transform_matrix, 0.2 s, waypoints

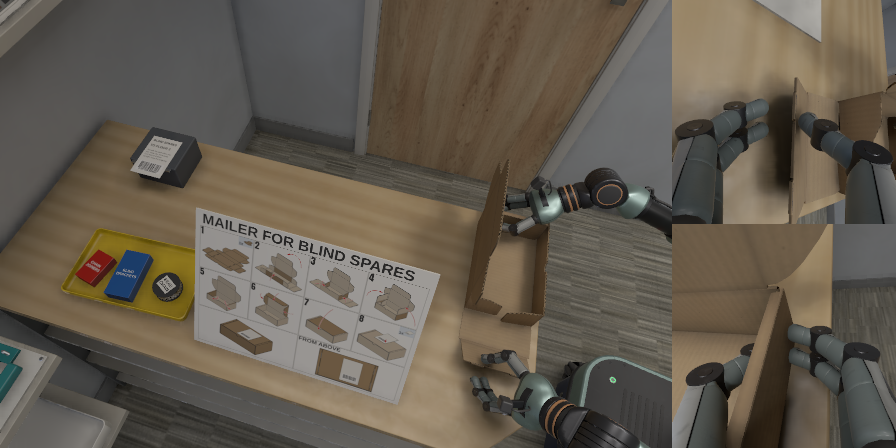R 714 -83 28, 76 39 -52, 36 -92 -17, 5, tips 0 -12 143, 12 11 145, -12 10 144. L 638 264 39, 64 -37 -67, 13 -81 57, 26, tips 0 22 145, 12 -22 147, -12 -22 147. Base. Camera 806 591 905, 22 -49 -84, -90 -43 1
right matrix: 0.542 0.356 0.761 0.714 0.052 -0.918 0.392 -0.083 0.839 -0.173 -0.516 0.028; gripper: 0.005; thumb: 0.000 -0.012 0.143; index: 0.012 0.011 0.145; middle: -0.012 0.010 0.144
left matrix: 0.758 0.126 0.640 0.638 0.448 -0.815 -0.369 0.264 0.475 0.566 -0.674 0.039; gripper: 0.026; thumb: 0.000 0.022 0.145; index: 0.012 -0.022 0.147; middle: -0.012 -0.022 0.147
base: 0.000 0.000 0.000

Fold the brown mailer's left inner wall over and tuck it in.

right matrix: 0.511 0.366 0.777 0.714 0.051 -0.916 0.398 -0.083 0.858 -0.164 -0.487 0.022; gripper: 0.000; thumb: 0.000 0.003 0.136; index: 0.012 -0.001 0.140; middle: -0.012 -0.003 0.138
left matrix: 0.766 0.090 0.637 0.642 0.391 -0.851 -0.350 0.244 0.511 0.517 -0.687 0.036; gripper: 0.019; thumb: 0.000 0.017 0.144; index: 0.012 -0.018 0.146; middle: -0.012 -0.018 0.146
